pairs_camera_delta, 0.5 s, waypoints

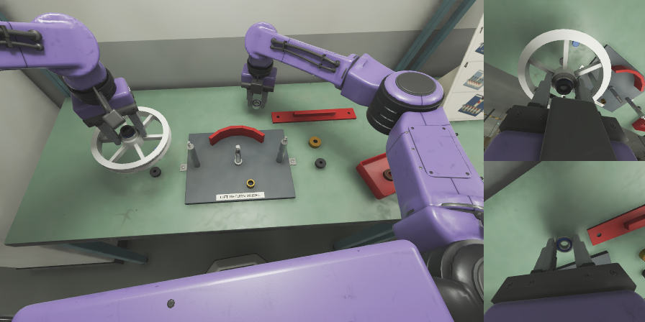R 48 -191 732, 0 48 88, 98 18 -10, 34. L -255 -63 511, 0 49 87, 90 -38 21, 47. Base. Head -9 61. Camera 597, 0 -48 -87

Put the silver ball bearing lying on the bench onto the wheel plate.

R: position x=-56 y=+133 z=-161 rotation rx=-0.4 ry=+0.0 rz=+0.0 grip=-34 | L: position x=+0 y=+0 z=-2 rotation rx=+0.1 ry=+0.0 rz=+0.0 grip=-10 | base forward=+0 left=+0 turn_left=+0.0
